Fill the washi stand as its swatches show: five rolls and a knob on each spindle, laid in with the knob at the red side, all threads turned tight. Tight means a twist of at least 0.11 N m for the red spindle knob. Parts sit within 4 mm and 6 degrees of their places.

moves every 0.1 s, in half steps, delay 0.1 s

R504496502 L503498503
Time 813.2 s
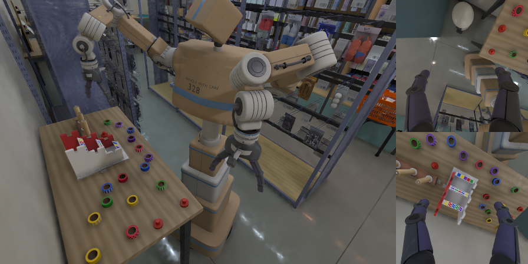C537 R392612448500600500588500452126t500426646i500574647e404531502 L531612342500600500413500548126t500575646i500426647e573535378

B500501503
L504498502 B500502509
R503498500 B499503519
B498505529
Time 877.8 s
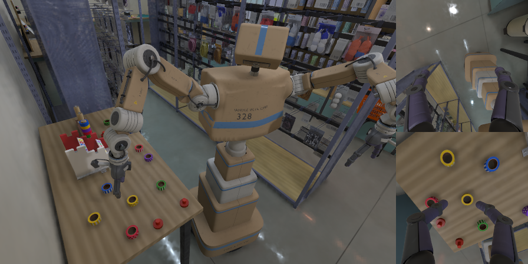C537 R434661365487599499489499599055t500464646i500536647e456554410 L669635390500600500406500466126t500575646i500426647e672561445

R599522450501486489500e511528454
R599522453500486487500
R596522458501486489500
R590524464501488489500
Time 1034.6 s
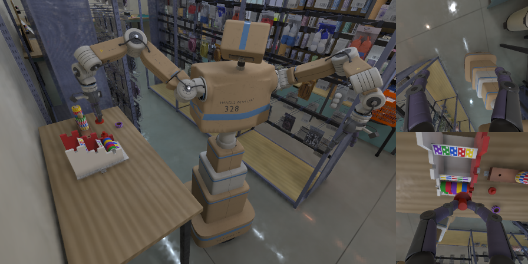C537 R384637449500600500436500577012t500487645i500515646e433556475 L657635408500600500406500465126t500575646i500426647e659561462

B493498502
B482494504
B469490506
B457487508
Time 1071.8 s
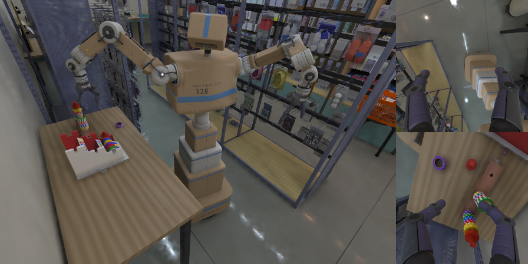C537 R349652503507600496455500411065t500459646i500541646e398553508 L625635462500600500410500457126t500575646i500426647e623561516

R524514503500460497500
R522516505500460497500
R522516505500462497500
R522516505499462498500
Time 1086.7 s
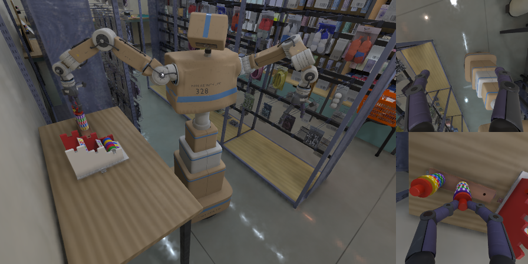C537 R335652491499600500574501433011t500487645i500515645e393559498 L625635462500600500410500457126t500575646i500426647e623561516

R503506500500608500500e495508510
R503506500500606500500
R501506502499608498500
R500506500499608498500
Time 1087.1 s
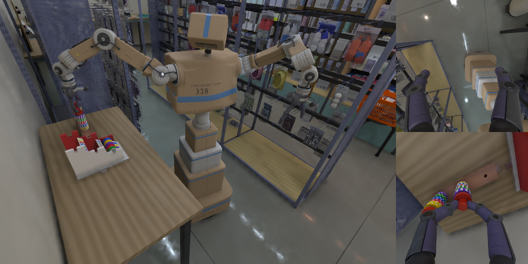C537 R335652491499600501505501400011t500487645i500515645e392560501 L625635462500600500409500457126t500575646i500426647e622561516

R500506500499608498500
R500506500500608500500
R500506500500602500500
R500506500500582500500
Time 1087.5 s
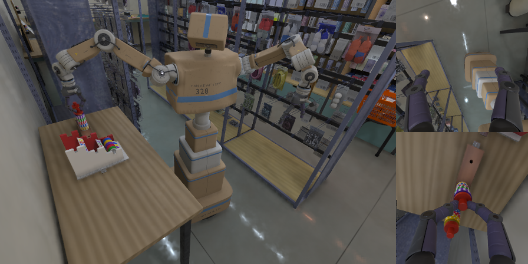C537 R335652491500600501434500425012t500487645i500515645e390563504 L625635462500600500410500457126t500575646i500426647e622561516

R498506501500554500500
R498504501498528501500
hold
hold
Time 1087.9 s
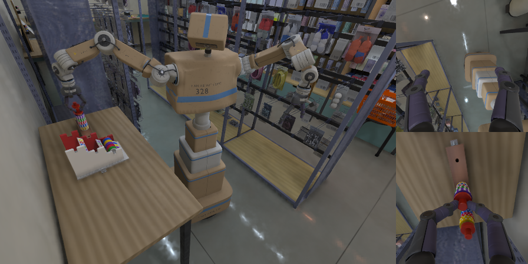C537 R335652491500600501409500459012t500487645i500515645e389565506 L625635462500600500410500457126t500575646i500426647e622561516

R498502501t500515494i500477490
R498498501t500505498i500492497
Rt500499500i500501500
R501496502500498500500t500497500i500503500
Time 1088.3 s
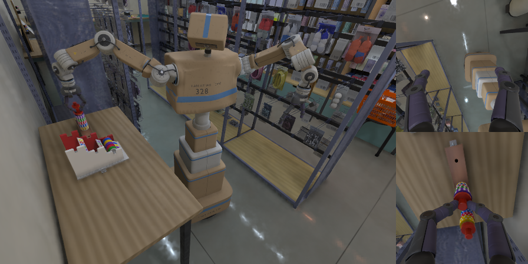C537 R335652491500600500408500460013t500486645i500516646e389565506 L625635462500600500410500457126t500575646i500426647e623561516

R501494502500484500500t500495500i500504500
R501492502500464500500t500492500i500506500
R501492504500432500500i500504500e510480487
R501494504499402498500i500502501
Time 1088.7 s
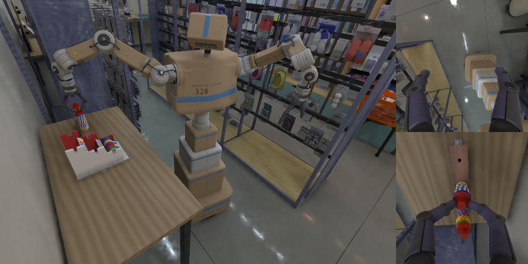C537 R335651490500600501417500444026t500479645i500521646e390564505 L625635462500600500410500457126t500575646i500426647e622561516

R503496503499390498500
R501496502498384501500t500500501
R500496503498386501500
R501496504500386500500
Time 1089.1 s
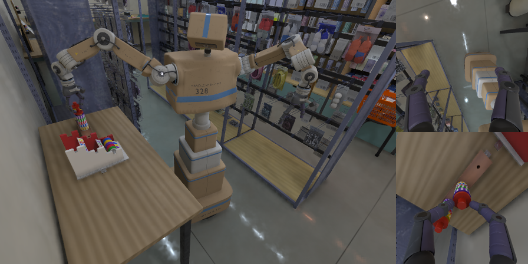C537 R335651490500600500482500402029t500477646i500522647e392560502 L625635462500600500410500457126t500575646i500426647e623561516

R503498503500384500500
R501498502500386500500
R500498503500386500500
R501498504500388500500
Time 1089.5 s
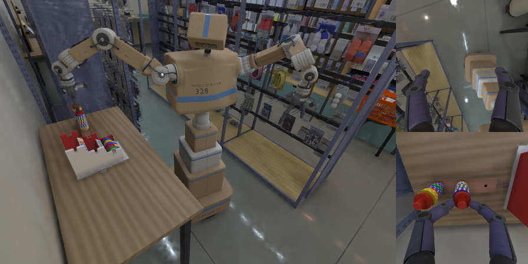C537 R335651490500600501561501421029t500477646i500522647e393558498 L625635462500600500410500457126t500575646i500426647e623561516

R503496503499388498500
R501496502499388498500
R500498503498388501500
R501498504498384501500
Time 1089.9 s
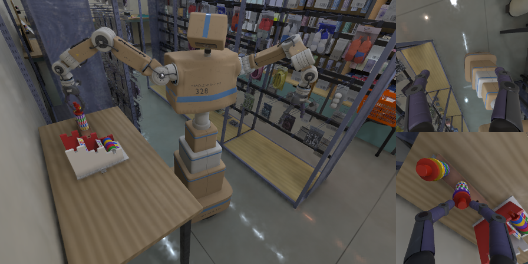C537 R335651491500600500600500491029t500477646i500522647e393558494 L625635462500600500410500457126t500575646i500426647e623561516

R503498503500386500500e498508473
R500496503500388500500
R500496503500386500500
R500496503497386500500
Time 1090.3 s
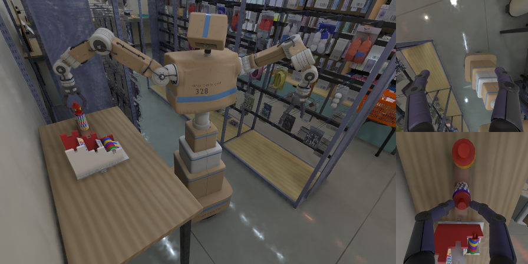C537 R335651491500600501574500568029t500477646i500522647e393559489 L625635462500600500410500457126t500575646i500426647e623561516

R503498503499386498500
R503498503500386500500
R501498502500384500500e495508491
R500498503499386498500
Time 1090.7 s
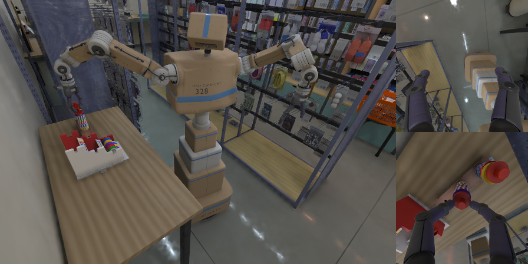C537 R335651491500600501500499600029t500477646i500522647e392562486 L625635462500600500410500457126t500575646i500426647e623561516

R500498503499384498500e498502504
R501498504498392501500
R503496503498418501500e501498502
R503498503500446500500
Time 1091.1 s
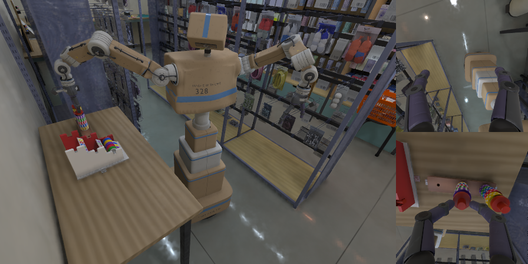C537 R335651491500600500429500570029t500477646i500522647e392562486 L625635462500600500410500457126t500575646i500426647e623561516

R501498502500472500500
hold
hold
R501498502499500498500
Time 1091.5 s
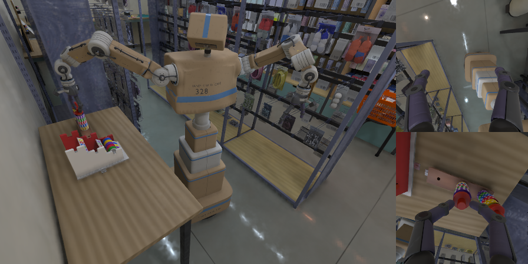C537 R335651491500600500417500556029t500477646i500522647e392562485 L625635462500600500410500457126t500575646i500426647e623561516

hold
R501498504500500500500
hold
hold
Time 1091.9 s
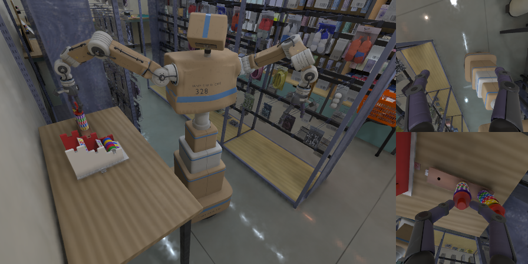C537 R335651491500600500417500556029t500477646i500522647e392562486 L625635462500600500410500457126t500575646i500426647e623561516

Rt500506500i500495500
R501498502
Rt500506500i500495500
R501500502t500506500i500495500
Rt500506500i500495500
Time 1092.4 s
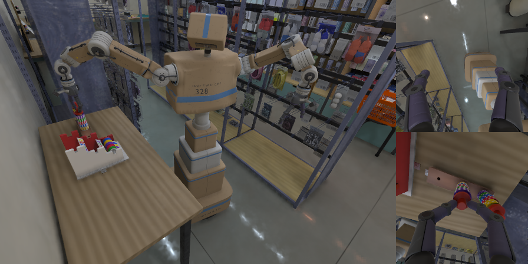C537 R335652491500600500417500556018t500483646i500518647e392562486 L625635462500600500410500457126t500575646i500426647e623561516

R500502503500502500500t500502499i500498499
R500506503500516500500t500508496i500487495
R500510503500536500500t500516492i500475488
R500508503500570500500t500522489i500469483
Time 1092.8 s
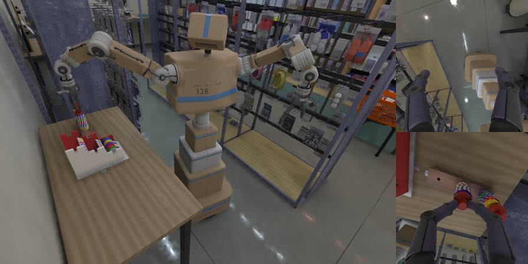C537 R335652490500600500420500560014t500486646i500516647e392563486 L625635462500600500410500457126t500575646i500426647e623561516

R500508503500598500500t500521490i500470484
R500508503500614500500
R501506504500616500500
R501506504501616502500
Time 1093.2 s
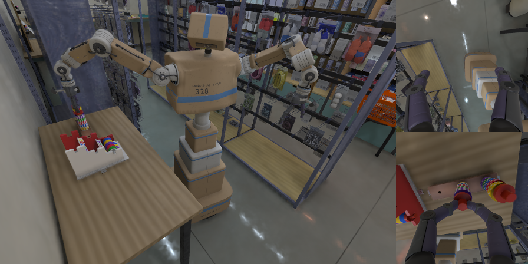C537 R335652490500600500470501595012t500487645i500515646e392561489 L625635462500600500410500457126t500575646i500426647e623561516

R500506503503614500500
R500506503502616499500
R501506504500616500500
R501506504500616500500
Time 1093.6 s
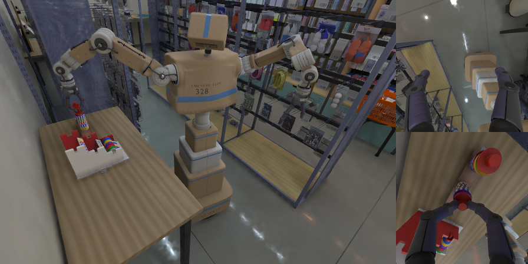C537 R335652490500600500550500587012t500487645i500515646e393559493 L625635462500600500410500457126t500575646i500426647e623561516

R503506503502618499500
R503506503502614499500
R503506503502616499500
R503506503500618500500
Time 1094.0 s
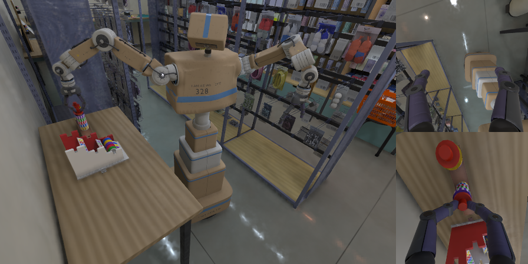C537 R335652491499600500597501522012t500487645i500515646e393559497 L625635462500600500410500457126t500575646i500426647e623561516

R503506503500618500500
R503506503500616497500
R501506502500614497500
R501506502499616498500
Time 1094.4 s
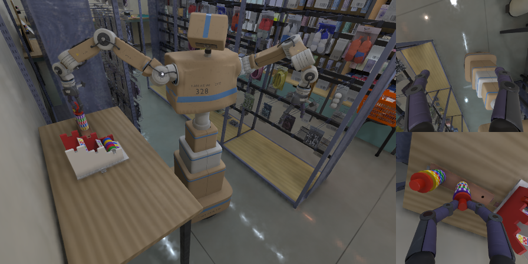C537 R335652491499600500582500443012t500487645i500515646e392561501 L625635462500600500410500457126t500575646i500426647e622561516

R501506502500614500500
R501506502500616500500
R501506502499616498500
R501506502499614498500
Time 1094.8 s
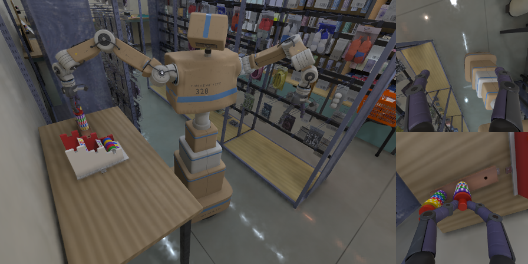C537 R335652491499600500512501401012t500487645i500515646e390564505 L625635462500600500410500457126t500575646i500426647e622561516

R500506500499614498500
R500506500500618500500
R500506500500616500500
R498504501500616500500
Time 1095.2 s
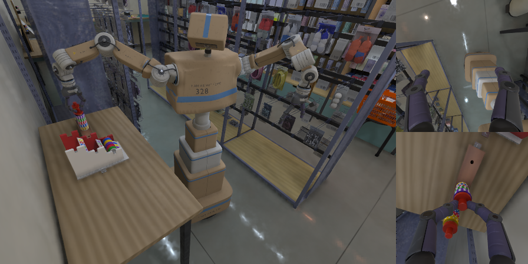C537 R335652491500600500436500423012t500487645i500515646e388569507 L625635462500600500410500457126t500575646i500426647e622561516

R500504503500610500500e492516506
R500504503498588501500
R500504503498556501500e498502504
R498504501500528500500
